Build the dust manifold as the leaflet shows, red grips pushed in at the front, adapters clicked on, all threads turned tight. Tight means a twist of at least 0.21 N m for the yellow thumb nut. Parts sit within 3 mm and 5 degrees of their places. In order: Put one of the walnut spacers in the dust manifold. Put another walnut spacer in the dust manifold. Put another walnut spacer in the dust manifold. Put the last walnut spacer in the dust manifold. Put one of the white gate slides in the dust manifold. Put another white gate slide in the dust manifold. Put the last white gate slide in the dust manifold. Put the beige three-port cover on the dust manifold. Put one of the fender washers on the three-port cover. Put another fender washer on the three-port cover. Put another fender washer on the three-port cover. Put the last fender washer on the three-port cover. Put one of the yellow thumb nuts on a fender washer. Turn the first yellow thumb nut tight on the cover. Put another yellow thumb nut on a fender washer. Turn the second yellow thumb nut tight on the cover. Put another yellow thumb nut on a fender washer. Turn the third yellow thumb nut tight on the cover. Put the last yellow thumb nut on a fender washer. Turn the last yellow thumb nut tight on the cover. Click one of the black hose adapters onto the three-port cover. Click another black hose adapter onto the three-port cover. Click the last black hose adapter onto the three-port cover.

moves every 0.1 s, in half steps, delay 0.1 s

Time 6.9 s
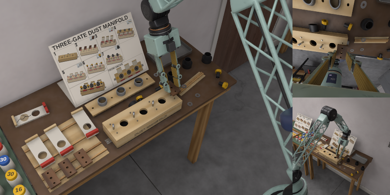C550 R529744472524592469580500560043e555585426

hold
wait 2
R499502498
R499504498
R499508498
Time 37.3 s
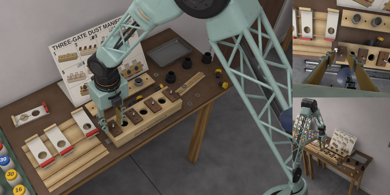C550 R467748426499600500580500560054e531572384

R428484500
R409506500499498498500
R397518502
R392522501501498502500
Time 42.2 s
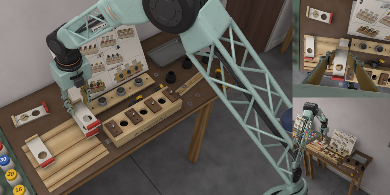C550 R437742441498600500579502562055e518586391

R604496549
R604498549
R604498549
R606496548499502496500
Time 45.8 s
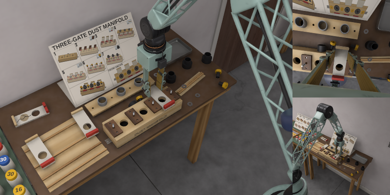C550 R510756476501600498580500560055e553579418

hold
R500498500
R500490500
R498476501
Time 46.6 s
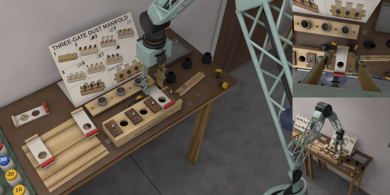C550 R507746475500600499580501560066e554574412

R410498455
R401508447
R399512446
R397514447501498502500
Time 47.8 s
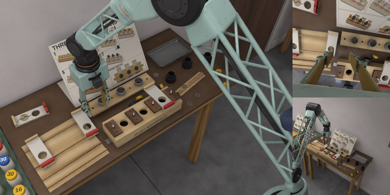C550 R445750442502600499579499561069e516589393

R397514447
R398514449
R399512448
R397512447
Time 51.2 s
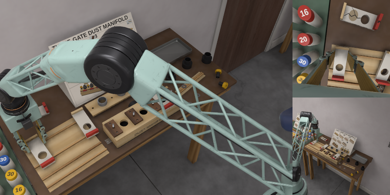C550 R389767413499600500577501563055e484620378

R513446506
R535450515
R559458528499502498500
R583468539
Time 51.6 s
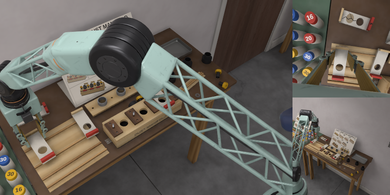C550 R394757415498600500577501563055e491610379

R597472547
R604476549
R604476549499502496500
R604476549
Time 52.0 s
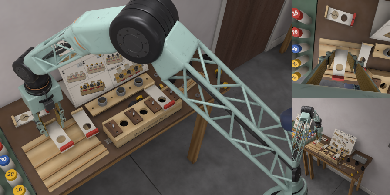C550 R414752425497600500578502563055e504596384

R604476549
R602476549
R602476549
R602476549501502496500
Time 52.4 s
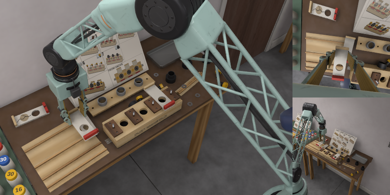C550 R436747435497600500578503562055e518585389

R604476549
R604476549
R604476549
R602476549500502494500
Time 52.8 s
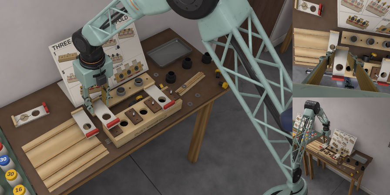C550 R458742446497600500579502561055e532576394

R602476549
R602480549499502496500
R597486547
R577510539
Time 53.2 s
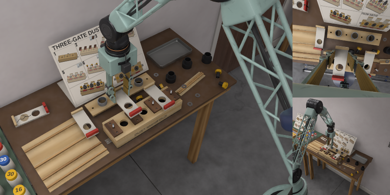C550 R480737456497600500580502561055e546570398

R553538526
R528564514
R510572505
R501558502
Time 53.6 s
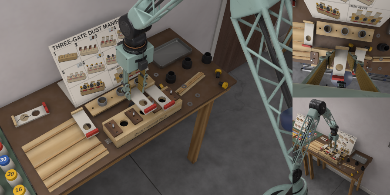C550 R490744461498600499580502560055e547573403

R498532501
R500510500
R500502500
hold
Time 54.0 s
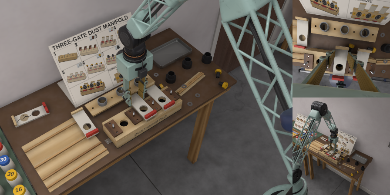C550 R490753461499600500580501560055e543577407

hold
R498502501496502495500
R498504501495502491500
R499510503495502493500
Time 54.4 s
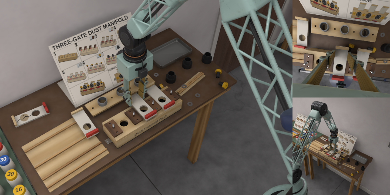C550 R490752461500600499580501560055e542578407

R500512500
R500510500503500503500
R499508498506500504500
R501504497506500506500
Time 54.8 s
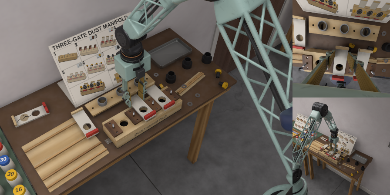C550 R490755461502600498580500559055e541579408

R502504499506500504500
R502502499
hold
hold
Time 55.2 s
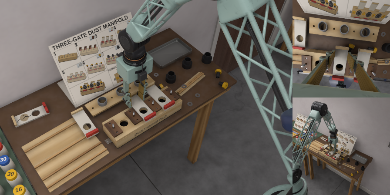C550 R490755461500600501581500559055e541579407

hold
R500502500503500501511
hold
hold
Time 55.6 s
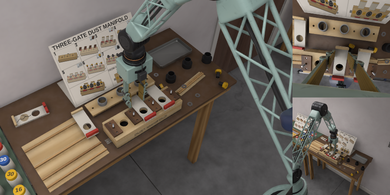C550 R490756461500600500581500559055e541579407

hold
R500498500
R500488500
R500476500
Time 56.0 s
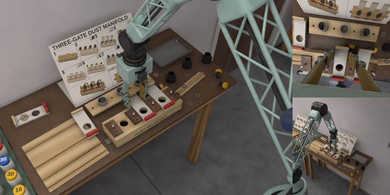C550 R490756461499600501581500559066e542578407

R493456498
R480446496500500500496
R454460490
R428486487
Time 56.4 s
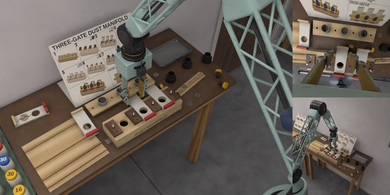C550 R487746460499600502581500559065e543574402

R405510482497502499500
R395522479
R389530479500502500500
R391530479
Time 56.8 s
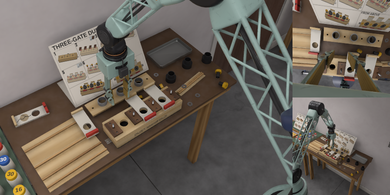C550 R467748456501600500581499558062e529583401

R390528477501502502500
R391528479
R393530480499502504500
R402528481
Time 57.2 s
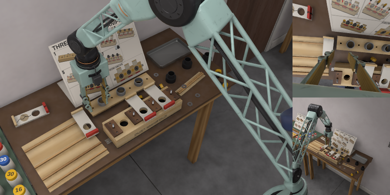C550 R444754452502600500582498557062e514595399

R425520486
R452512491
R478506497
hold
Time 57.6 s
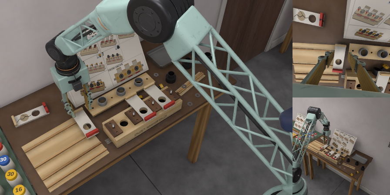C550 R430758449502600500582499557062e508601398

hold
hold
R500510500
R502524499
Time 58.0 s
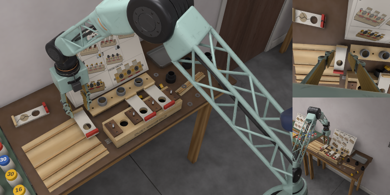C550 R430758449500600500582500557062e508601398

R502540499
R500548500
R499540498
R499526498
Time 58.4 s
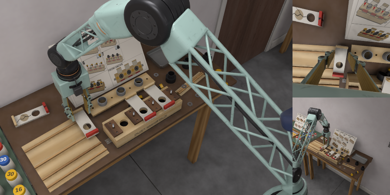C550 R430767449500600500582500557062e505606400

R500510500
hold
hold
R500500500500502500484
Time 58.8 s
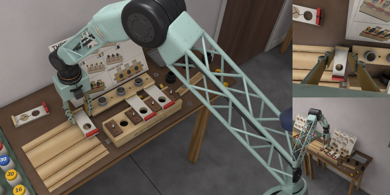C550 R430769449500600500582500557062e505606401

hold
R500500500500500500500
hold
hold
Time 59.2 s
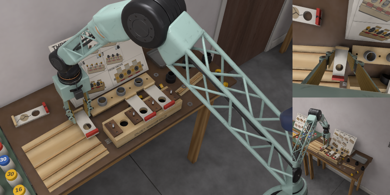C550 R430769449500600500583500556055e505606401

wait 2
R500490500
R500478500
R502458499
R500442500
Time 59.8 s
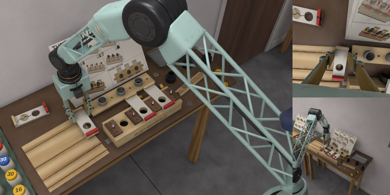C550 R430767449500600500583500556055e505605400

R502422499
R506412498
R522420497
R546436497497498499500
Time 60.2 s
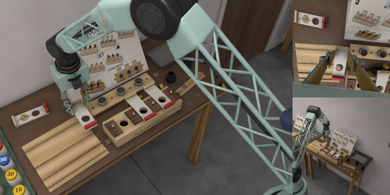C550 R431749449499600501583500556055e513594396

R574460493
R597478492497498499500
R609490490499496498500
R609494490
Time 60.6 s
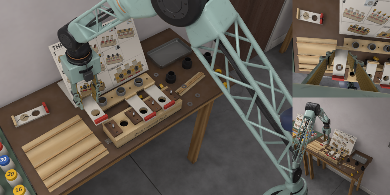C550 R448742447498600501582501558055e526581393

R599504491498498494500
R585520494498498494500
R556540496498498494500
R529552498
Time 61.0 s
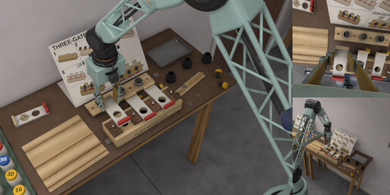C550 R468744445498600501581501559055e534575394

R508546499
R502526499
R500508500
R500504500
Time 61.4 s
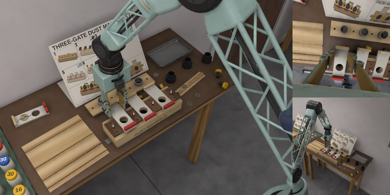C550 R470752445500600500580500559055e531579397

hold
hold
R498500501497500499500
R497502503495500498500
